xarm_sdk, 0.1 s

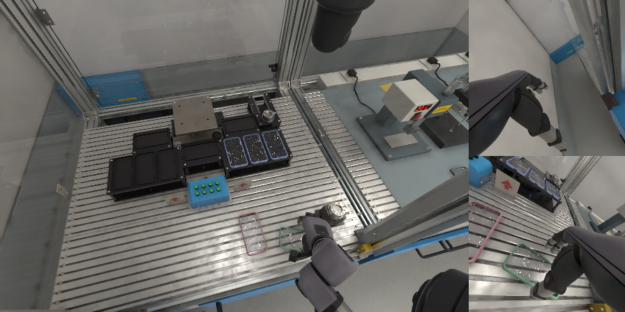R 228 -337 841, 0 0 -100, 69 -72 0, 82, tips 15 -2 125, 25 95 126, 5 95 125, -15 96 122, -38 94 107. L 499 574 1250, 3 4 -100, -99 16 -3, 96, tips 15 12 123, 26 -105 124, 5 -106 125, -16 -106 122, -40 -102 103. Base. Camera 216 -45 1581, 44 -35 -83, -62 -78 0
right.set_servo_cartesian([228.0, -337.3, 840.8, 179.8, 0.0, 43.6])
right.set_gripper_position(722)
right.move_thumb(15.3, -1.6, 124.7)
right.move_index(24.9, 94.7, 125.7)
right.move_middle(5.0, 95.1, 125.5)
right.move_ring(-15.2, 95.7, 121.8)
right.move_little(-37.9, 93.7, 107.1)
left.set_servo_cartesian([499.5, 574.4, 1249.9, -178.5, 2.8, -99.4])
left.set_gripper_position(850)
left.move_thumb(15.0, 12.0, 123.1)
left.move_index(25.9, -105.4, 124.4)
left.move_middle(5.0, -106.2, 125.3)
left.move_ring(-16.1, -106.4, 121.7)
left.move_little(-39.7, -102.0, 103.2)
base.move(0.0, 0.0, 0.0)

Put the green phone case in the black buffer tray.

right.set_servo_cartesian([228.0, -337.3, 833.3, 179.8, 0.0, 43.6])
right.move_thumb(15.4, -1.7, 124.7)
right.move_index(24.8, 94.9, 125.7)
right.move_ring(-15.1, 95.9, 121.7)
right.move_little(-37.8, 93.9, 107.0)
base.move(0.0, 0.2, 0.0)
